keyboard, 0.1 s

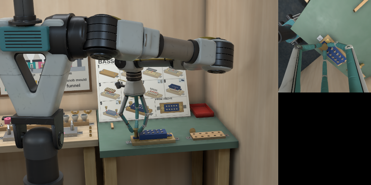R -29 598 1589, 1 100 0, 92 -1 39, 19, tips 0 -16 198, 14 8 199, -13 8 199. Base. Camera 653, -1 27 96, 100 3 0

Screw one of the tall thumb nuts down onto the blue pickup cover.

> e6 x15 index 0 1 0 middle -1 -1 1
